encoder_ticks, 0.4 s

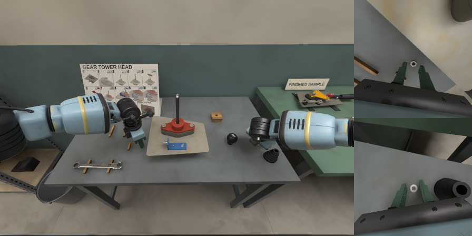R joints 112 45 -125 90 -127 69 124, 562 -414 778, 28 -49 -83, -87 -49 0, 33. L joints 107 31 -104 85 -95 70 -5, 546 175 801, 1 -1 -100, -87 -50 0, 31. Torso joints 426. Base. Head 0 46. Camera 184 0 1337, 70 0 -72, 0 -100 0
3324,2558,631,3067,601,2829,3459,33,3260,2401,861,3010,962,2847,1995,31,426,0,0,2048,2047,2569

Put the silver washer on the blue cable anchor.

3319,2556,633,3063,599,2827,3459,33,3260,2401,861,3010,962,2847,1994,31,426,0,0,2048,2048,2569
